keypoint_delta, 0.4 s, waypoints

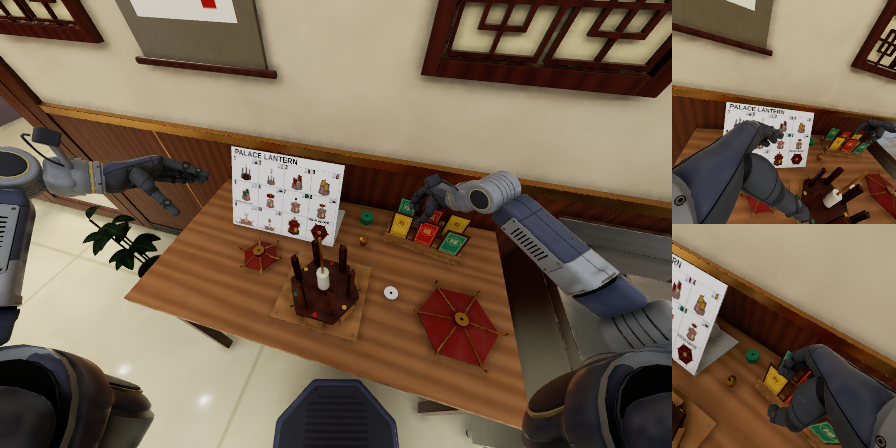R 231 502 454, -32 95 2, 9 1 100, 45, tips 15 17 124, 24 77 126, 6 76 125, -10 40 66, -21 39 60. L -319 350 381, 78 62 -11, -15 0 -99, 96, tips 15 12 123, 21 -106 124, 4 -106 125, -13 -107 122, -28 -104 102. Base. Camera 740, 0 77 64, 100 0 0

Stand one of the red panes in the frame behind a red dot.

R571536505486501529532500526t500500500i500500500m500499500r500500499l500500500 L500500500500501500500500500 B500500500
